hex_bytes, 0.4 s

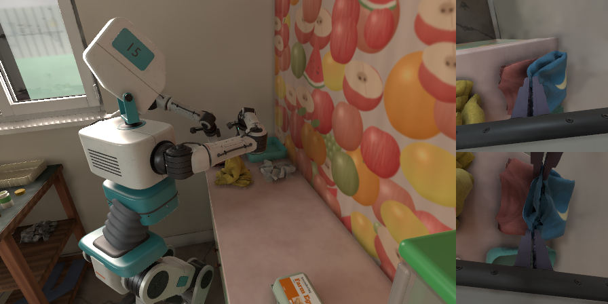R 3 599 1361, -25 83 50, -19 -55 81, 4. L -117 601 1333, 3 82 57, -19 -55 81, 5. Base. Camera 701, -3 43 90, 100 8 0

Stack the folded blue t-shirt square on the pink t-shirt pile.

7F76A58AD8E383D81AFFF8276B289D8D38387E4FFF800800800
